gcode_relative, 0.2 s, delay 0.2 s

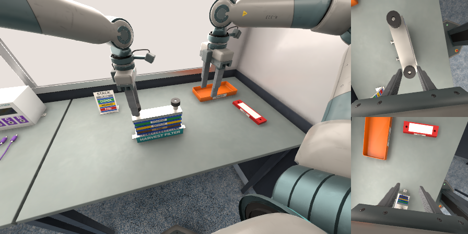R 516 -385 210, 0 0 -100, -100 6 0, 66. L 577 -83 173, 0 0 -100, -95 32 0, 52. Base. Head -26 43. Camera 129 -39 519, 65 -32 -69, -44 -90 0

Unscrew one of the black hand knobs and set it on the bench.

T2 G91 G1 X-0.1 Y0.4 Z-0.2 A0.0 B0.0 C-25.5 S53.4
